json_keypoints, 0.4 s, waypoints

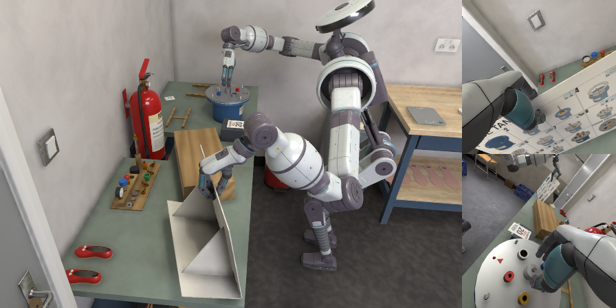R 664 -144 218, 2 3 -100, -6 100 3, 45, tips 21 25 153, 30 90 154, 6 91 155. L 457 847 281, 5 2 -100, -87 -49 -5, 0, tips 22 -45 153, 31 -62 155, 5 -64 154. Base. Camera 214 1681 1006, 19 -81 -56, -97 -24 3
{"right": {"points": [661.1, -147.7, 338.0, 665.9, -176.1, 217.0, 661.9, -111.1, 219.1], "thumb": [21.1, 25.1, 153.3], "index": [29.6, 90.5, 154.4], "middle": [6.0, 91.0, 154.5]}, "left": {"points": [451.0, 845.0, 400.6, 448.1, 842.6, 280.3, 465.6, 852.3, 281.3], "thumb": [21.8, -44.9, 153.0], "index": [30.8, -62.5, 154.7], "middle": [5.0, -63.7, 154.2]}, "base": [0.0, 0.0, 0.000]}

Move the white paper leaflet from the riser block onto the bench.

{"right": {"points": [661.2, -147.9, 338.1, 666.0, -176.1, 217.2, 662.1, -111.3, 219.3], "thumb": [20.9, 24.8, 153.3], "index": [29.8, 91.3, 154.3], "middle": [6.1, 91.1, 154.5]}, "left": {"points": [482.6, 863.9, 381.7, 470.2, 855.7, 262.3, 487.5, 865.6, 261.4], "thumb": [23.8, -64.1, 146.2], "index": [29.3, -49.7, 149.3], "middle": [5.9, -57.2, 150.8]}, "base": [0.0, 0.1, 0.000]}
